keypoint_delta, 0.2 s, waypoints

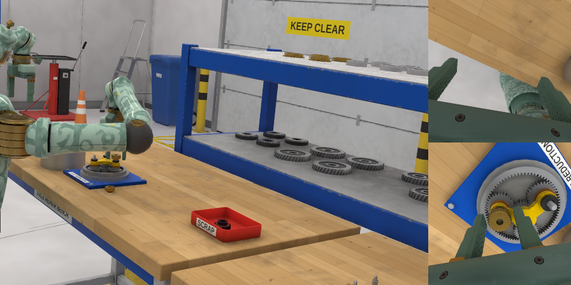R -274 452 1930, 0 100 0, -100 0 -8, 38. L -682 339 2258, -1 100 0, 77 1 -64, 110. Base. Camera 537, 2 19 98, 100 -9 0

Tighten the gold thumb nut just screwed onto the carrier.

R500500500494499522508499476 L500500500 B500500500
